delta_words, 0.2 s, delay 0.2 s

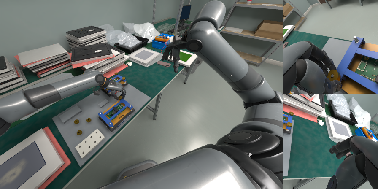R 147 262 441, 0 100 0, -29 0 96, 96, tips 17 -13 122, 29 106 123, 6 107 125, -18 107 121. L -154 504 417, 0 100 1, -94 0 -33, 17, tips 20 -31 123, 25 -68 125, 6 -61 123, -14 -43 56. Base. Camera 596, 0 75 66, 100 0 0

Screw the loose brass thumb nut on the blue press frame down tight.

R right 1 near 1 L right 1 near 1 cw 6 close 17t494479492i499515496m500504498r500500500 B500500500
